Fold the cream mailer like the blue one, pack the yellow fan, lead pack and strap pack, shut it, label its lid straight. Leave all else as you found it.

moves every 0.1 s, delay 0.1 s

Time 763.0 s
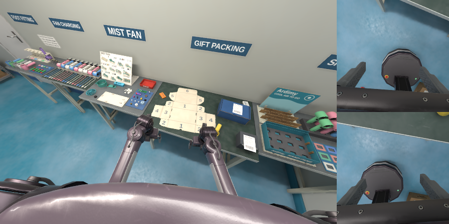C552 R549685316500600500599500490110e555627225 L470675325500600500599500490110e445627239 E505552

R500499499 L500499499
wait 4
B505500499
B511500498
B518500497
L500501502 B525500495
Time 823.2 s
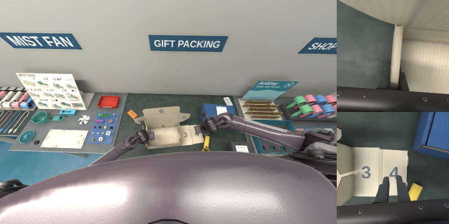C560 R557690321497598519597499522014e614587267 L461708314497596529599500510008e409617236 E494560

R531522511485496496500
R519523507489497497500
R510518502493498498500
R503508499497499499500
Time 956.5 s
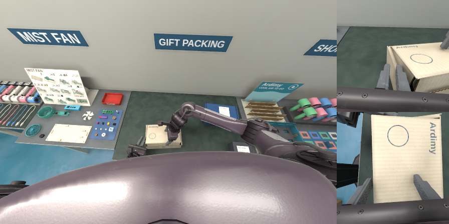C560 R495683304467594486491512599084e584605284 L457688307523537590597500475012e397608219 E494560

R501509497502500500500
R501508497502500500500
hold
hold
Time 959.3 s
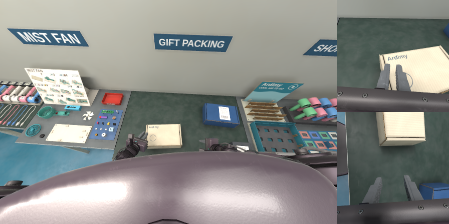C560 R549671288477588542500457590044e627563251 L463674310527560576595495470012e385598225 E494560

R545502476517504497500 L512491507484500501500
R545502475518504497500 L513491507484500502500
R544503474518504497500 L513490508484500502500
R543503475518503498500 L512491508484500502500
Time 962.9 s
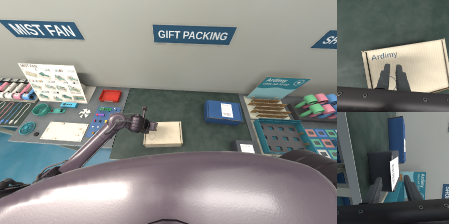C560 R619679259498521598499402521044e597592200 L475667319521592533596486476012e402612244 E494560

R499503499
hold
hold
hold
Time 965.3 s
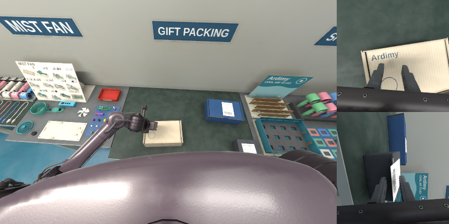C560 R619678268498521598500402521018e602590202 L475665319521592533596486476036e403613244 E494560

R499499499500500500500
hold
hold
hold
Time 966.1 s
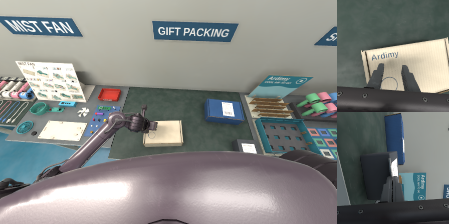C560 R619676268498519598501402519000e601590201 L475665319521592533596486476036e403613244 E494560

R499474485
R494471486
R483473492500499499500e517475504
R471480503e519484514
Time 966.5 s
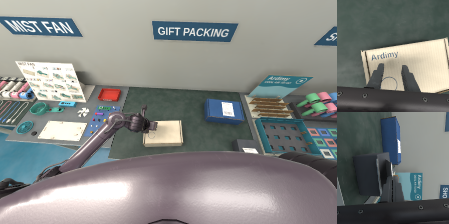C560 R617665264498521598500402521000e607579200 L475665319521592533596486476036e403613244 E494560

R462490515500499500500e513493513
R456496521500498500500
R453498523501498500500
R453498523
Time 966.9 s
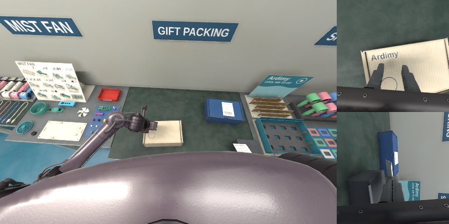C560 R600661270496521598499402521000e613573204 L475665319521592533596486476036e403613244 E494560

R453497522500499500500
R453497522500498500500e500512509
R454498522e498515509
R455498523500498500500
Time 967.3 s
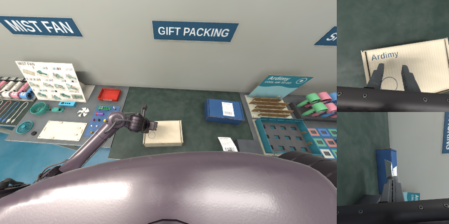C560 R580660281495520598499402520000e613578207 L475665319521592533596486476036e403613244 E494560

R454498522
R454498522500498500500
R454498522
R454498522500498500500
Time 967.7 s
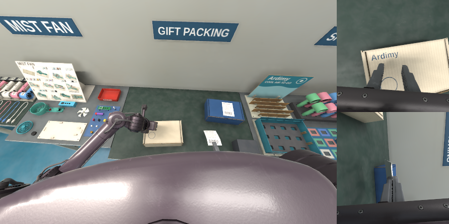C560 R560660291493521598498402521000e609586208 L475665319521592533596486476036e403613244 E494560

R454497522
R453498520500498501500
R452499516e473525498
R451499510500498500500
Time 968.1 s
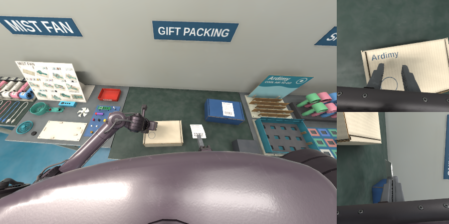C560 R539659301491520597498402520000e600598209 L475665319521592533596486477036e403613244 E494560

R449500503
R449500500500499500500
R449500499500499500500
R450501500500498500500
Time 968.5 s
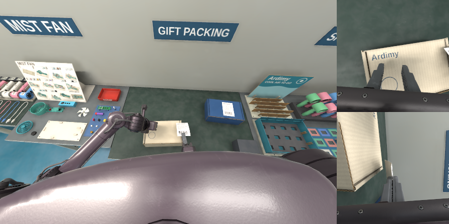C560 R517659303489520597498402520000e586608208 L475665319521592533596486477036e403613244 E494560

R450502500
R459509498
R474520496
R488524494
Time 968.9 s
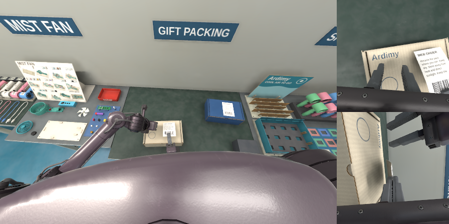C560 R498662303488520597497402520000e569615208 L475665319521592533596486477036e404613244 E494560

R497522494
R501515495
hold
R501501499
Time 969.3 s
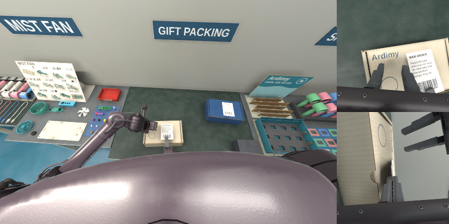C560 R496670302488520597498402520000e563616209 L475665319521592533596486476036e404613244 E494560

hold
hold
hold
R501499499500499500500
R502500499
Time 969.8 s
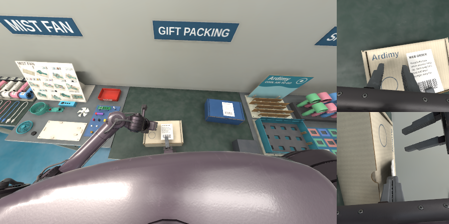C560 R496671302488520597498402520000e563616209 L475665319521592533596486476036e404613244 E494560

R503500500
hold
hold
hold
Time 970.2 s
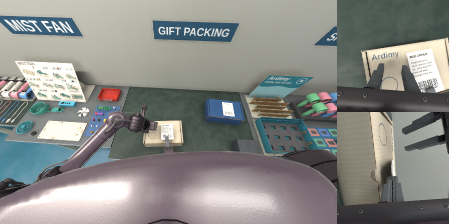C560 R496671302487520597497402520000e564616210 L475665319521592533596486476036e404613244 E494560

L513500502500501503500
L526501505500501505500
L539502509500501507500
L545505510500501509500
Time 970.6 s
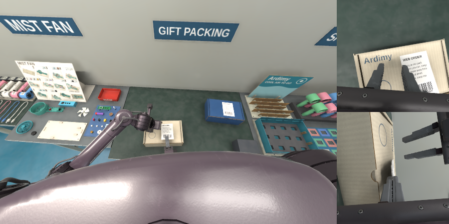C560 R496671302487520597497402520000e564616210 L485666321516593533597492475036e414617250 E494560

L538511508501501508500
L525517504501501505500
R499499498 L510519501
L501517499500500500500
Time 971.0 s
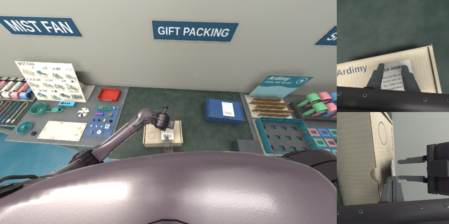C560 R496671302487520597497402520000e563616209 L496672323508594533597501474036e421617258 E494560

L498510499
hold
hold
R500500499500500500510
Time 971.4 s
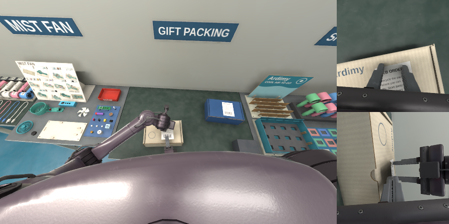C560 R496671302487520597498402520000e564616210 L497674324509594533597500474036e420616261 E494560

hold
hold
hold
hold
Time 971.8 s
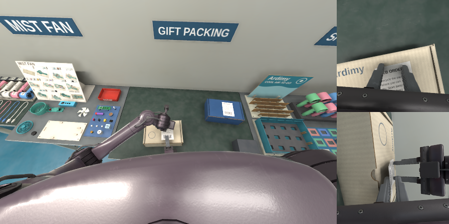C560 R496671302487520597498402520010e563616210 L497674324508594533597501474036e420616261 E494560

Re502502506
Re505504512
R500499499e506505513
R500498493e504502505
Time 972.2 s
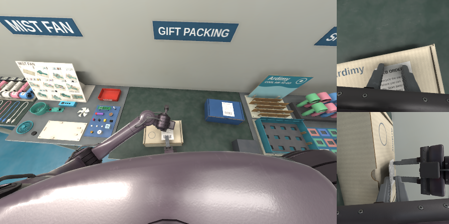C560 R496671302487520597497402520010e564617212 L497674324508594533597501474036e420616261 E494560

R502497485500501500500e502498495
R503498476500502500500
R503500470500502500500
R502512475500502500500
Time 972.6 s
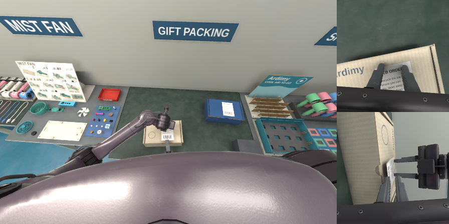C560 R497670294489521597498402521010e565617211 L497674324508594533597501474036e420616261 E494560

R502523487e485502500
R501522500e487505508
R500515508e491505509
R500508507
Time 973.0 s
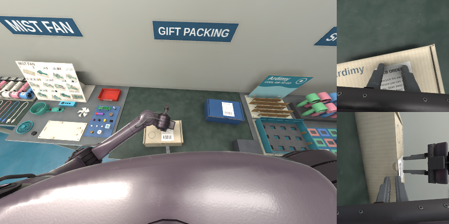C560 R497678290490520597498402520010e561617210 L497674324508594533597501474036e420616261 E494560

hold
hold
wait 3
R500500500
R499500500
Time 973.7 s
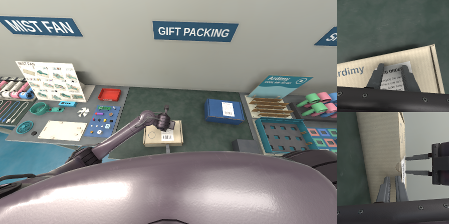C560 R497680292490521597498402521010e560617212 L497674324508594533597501474036e420616261 E494560

hold
hold
hold
L499505491
L500505484
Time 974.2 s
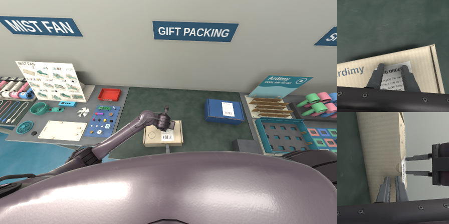C560 R497680292490521597498402521010e559618212 L497674324508594533597501474036e420616261 E494560

L500505479
L500506475
L500506475
L500506474
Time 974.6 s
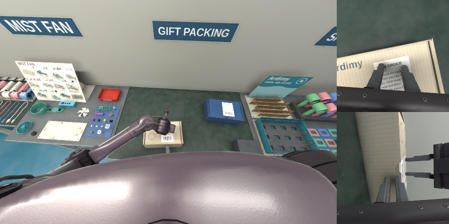C560 R497680291490521597498402521010e559617211 L497674318508593535597501475036e417616258 E494560

L500506475
L500506476
L500506475
L500506474
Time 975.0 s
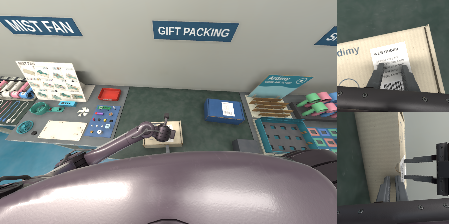C560 R497680291490521597498402521010e559617211 L497675310508593535597501475036e414615256 E494560

L500506475
L500504477
L500497483
L500489491
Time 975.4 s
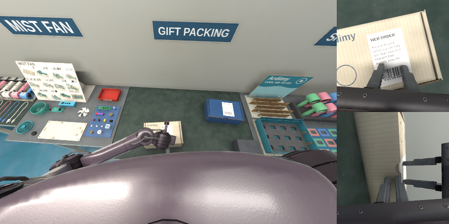C560 R497680291490520597498402520010e559617211 L497675302508593535597501474036e411614254 E494560

L500489498
hold
hold
hold
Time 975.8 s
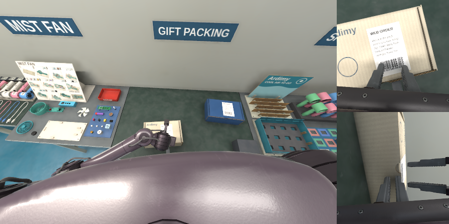C560 R497680292490521597498402521010e559618212 L497672300509594533597500474036e413617249 E494560

hold
hold
L501499499
L502499499
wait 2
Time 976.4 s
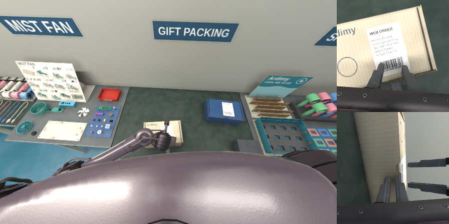C560 R497680292490521597498402521010e559617211 L497672300509594533597500474036e413617249 E494560

hold
R508496493500500500540 L499488502500500500534
R517491489499499500540 L493478506501500499500
R530487491497498500540 L478479509501500498500e500504477
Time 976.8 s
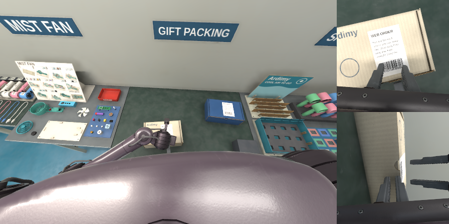C560 R499678290490521597498402521010e561617210 L497668301509594533597500474036e415618246 E494560

R540484496495498500540e549482489 L463485512502500498500e487498478
R544482499493498499540e553477490 L455489514502500497500e477493480
R543481500492497498530 L452491514502500496500e471487485
R542481500491497498500 L452491514502499496500e467483488
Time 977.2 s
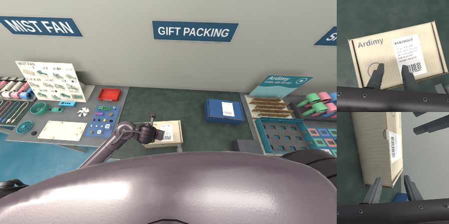C560 R516671288487530594496405530052e581610207 L480662307513593536596496474040e410617237 E494560

R541481501491498499500 L454492514503499497500
R535484500493499499500 L462493511502500498500
R525488500495499499500 L472494508501500498500
R513494499 L485497504
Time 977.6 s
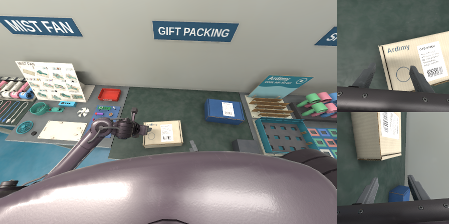C560 R533664288485542589493409542060e602597210 L462659313517591538596492474070e396609232 E494560

R504498499499500500500 L495499500
L499499499501500500500
L500499499
hold
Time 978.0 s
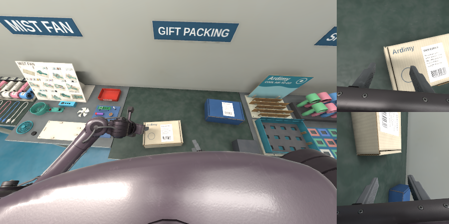C560 R534663289484544588493410543060e606593212 L459658314518590539596492474070e394607231 E494560

hold
hold
hold
hold
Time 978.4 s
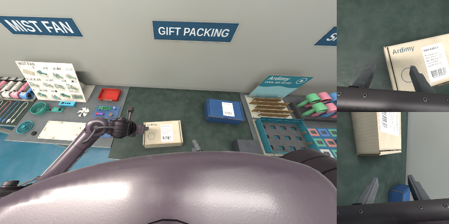C560 R534663289484544588493410543060e606594211 L459658314518590539596492474070e394607231 E494560

hold
hold
hold
hold
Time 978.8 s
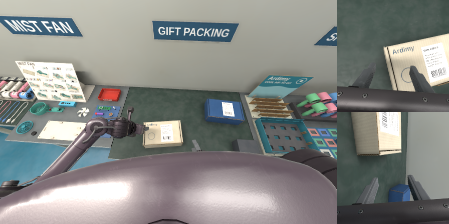C560 R534663289484544588493410543060e606594212 L459658314518590539596492474070e394607231 E494560

done
